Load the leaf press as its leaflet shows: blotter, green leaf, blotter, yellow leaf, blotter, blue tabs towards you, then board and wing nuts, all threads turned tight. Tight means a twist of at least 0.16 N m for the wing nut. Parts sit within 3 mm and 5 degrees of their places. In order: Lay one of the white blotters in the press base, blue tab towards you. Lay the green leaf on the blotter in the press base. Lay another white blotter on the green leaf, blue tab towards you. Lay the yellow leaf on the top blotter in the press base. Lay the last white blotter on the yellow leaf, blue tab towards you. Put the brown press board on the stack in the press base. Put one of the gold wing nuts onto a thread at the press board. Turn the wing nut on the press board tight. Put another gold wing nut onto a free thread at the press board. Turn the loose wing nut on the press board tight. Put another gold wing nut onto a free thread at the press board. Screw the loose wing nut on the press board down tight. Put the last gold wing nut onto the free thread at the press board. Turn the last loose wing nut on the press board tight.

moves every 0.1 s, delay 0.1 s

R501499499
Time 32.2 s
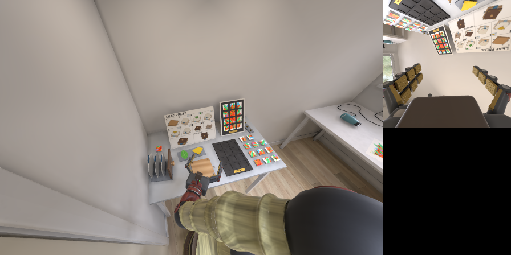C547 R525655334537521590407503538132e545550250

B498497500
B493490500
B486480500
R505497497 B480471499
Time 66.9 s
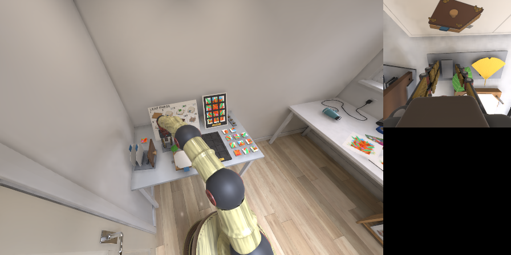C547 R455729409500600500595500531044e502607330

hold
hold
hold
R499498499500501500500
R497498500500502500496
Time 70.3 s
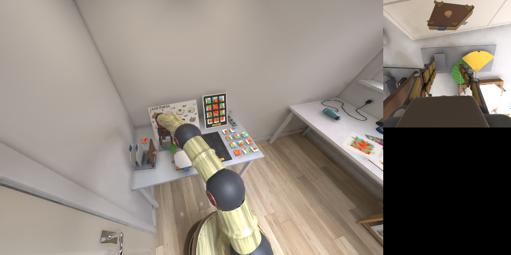C547 R455724407500600497598500519066e502605329

R525498488497501499500
R521500490498500500500
R514501493
R508500495
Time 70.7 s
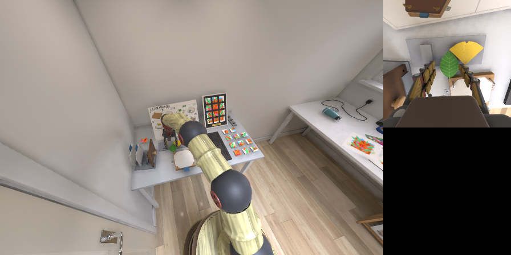C547 R465724403501600493598500518066e507600328

R503499497
R502498499
hold
hold
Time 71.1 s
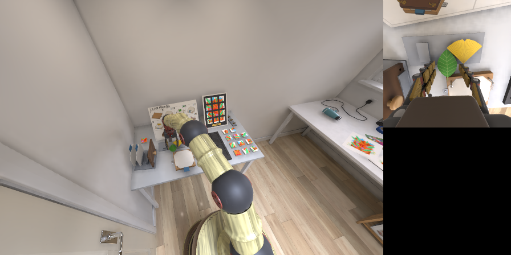C547 R466725402501600493598500518066e508599328

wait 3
R501502498
R501506498499501499500
R501508498
R500507499
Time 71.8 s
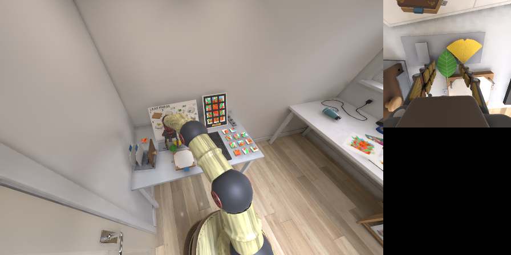C547 R466726402502600492598500518066e507600328

R501505498
R501503498
R501501498
R501500499
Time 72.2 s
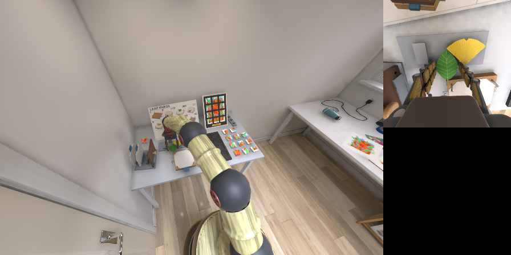C547 R466729401502600492599499517066e507602329

hold
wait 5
R501498499500500500496
hold
hold
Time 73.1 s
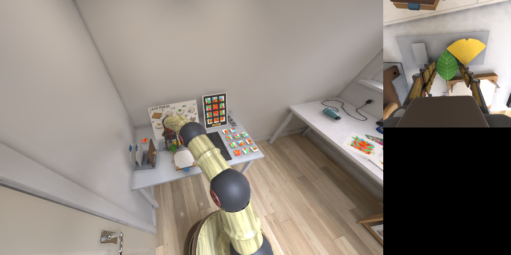C547 R466730401502600492599499517066e507602329

hold
hold
hold
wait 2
R501495498
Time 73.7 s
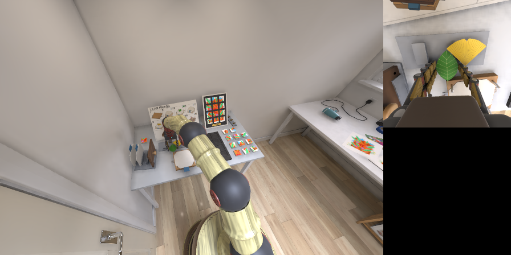C547 R466730401502600492599499517063e507602329

R501490498
R501482499
R502476498
R507475494501499501500
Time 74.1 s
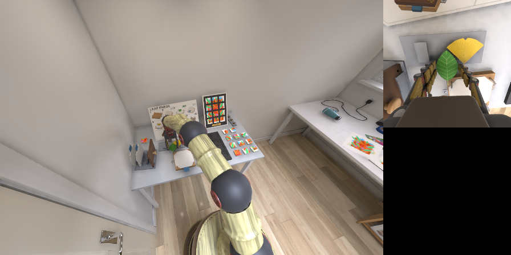C547 R466725401502600492599499517063e507600328

R513479487
R522485478502498500500
R529492471503497500500
R533496466503497501500
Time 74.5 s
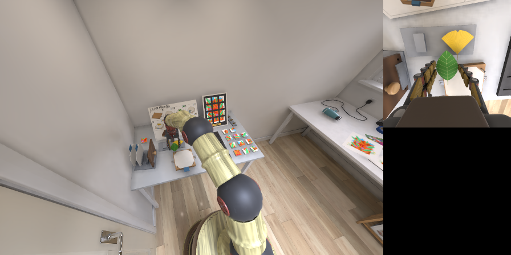C547 R472718395501600495598500520063e511590322

R534496466502497501500
R533497467502497501500
R530498470502497500500
R522498478
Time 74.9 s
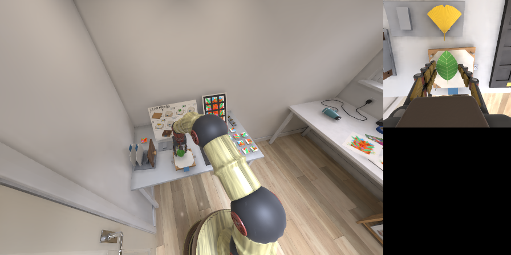C547 R486718381499600499597501524063e519578313

R513498487501499500500
R506498494
hold
hold
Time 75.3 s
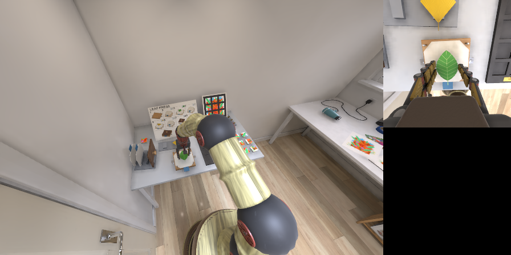C547 R490718377499600501597501525063e522574308

hold
hold
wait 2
R501502499
R500506500
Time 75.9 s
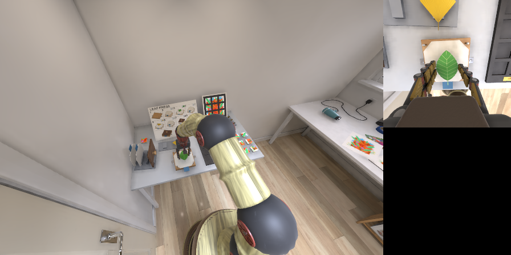C547 R490718376499600501597500525063e522574308

R500511500
R500514500500501500500
R500514499
R500511499
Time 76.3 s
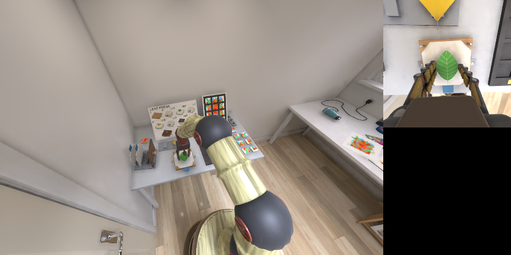C547 R490723377500600500597500524063e521577311

R501506499
R502503498
hold
hold
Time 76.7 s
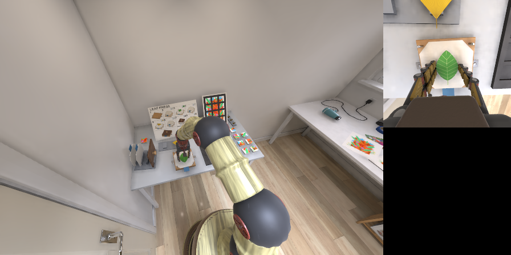C547 R490726377500600500597500524063e520579312

hold
R500498500500500500512
hold
hold
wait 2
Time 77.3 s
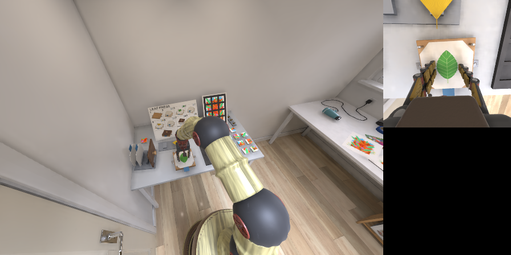C547 R490726377500600500597500524067e520579312

hold
R501497499500500501500
R501494499
R501485499
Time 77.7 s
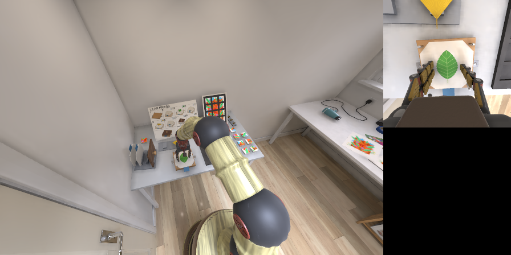C547 R490726377499600500597501524075e520579312

R501474499
R501471499
R501476499
R501485499
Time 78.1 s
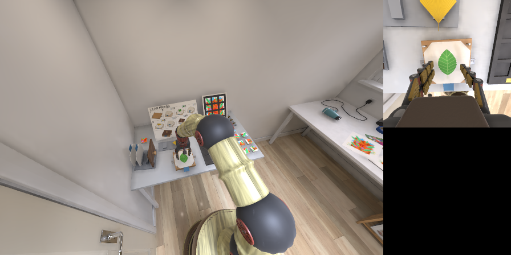C547 R490718377499600501597501524075e522574309

hold
hold
hold
hold
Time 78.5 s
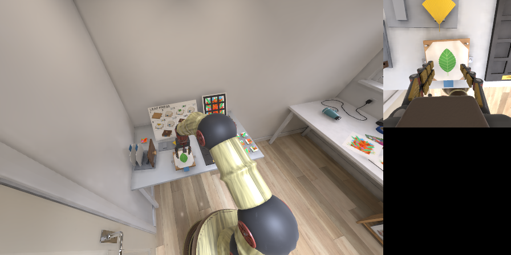C547 R490715377499600500597501524075e523573308

R497495499501495500460
R492492499502488499460
R483487500504478498460
R475482500506469497500
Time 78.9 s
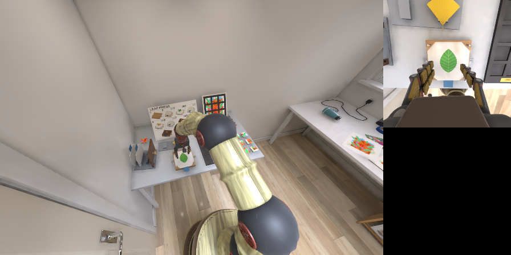C547 R488713377499600501595500532075e522572307

R468478500508462496500
R465476500508459495460
R464475500508457493463
R463475501508457492500
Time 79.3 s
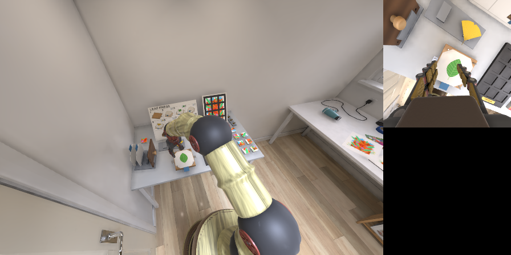C547 R475706377502599512565490575052e517569301

R463476500508458492500
R463476499508458491500
R463476499508458490500
R463478498508458489500
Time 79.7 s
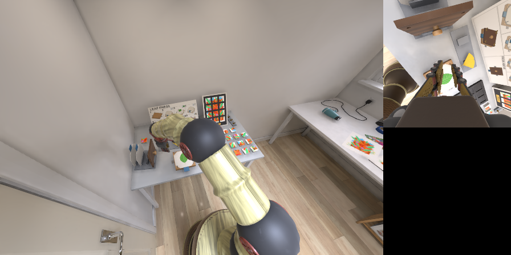C547 R460696378503597524506475597024e511566295

R462479498508459488500
R461480498509459487500
R460482497509459485500
R459483496509459484500
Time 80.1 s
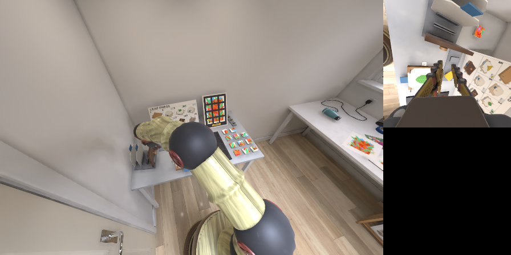C547 R443688378501593537445470578024e505565291

R458485495510460484500
R458488494510461483500
R460491493509464483500
R462492494509468485500
